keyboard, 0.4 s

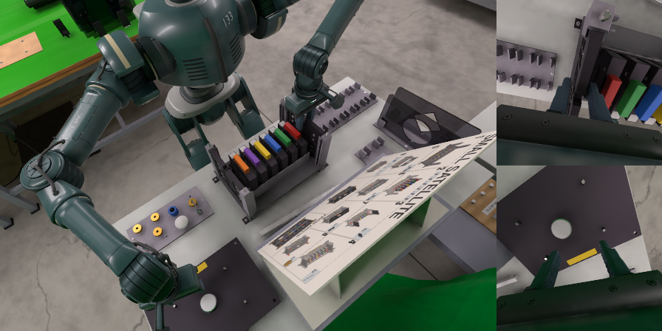R -216 651 77, 0 100 0, -94 0 -34, 62. L 96 617 523, -1 100 0, -82 -1 -57, 28. Base. Camera 763, -9 84 53, 99 11 0

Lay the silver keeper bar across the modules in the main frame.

L> r9 w1
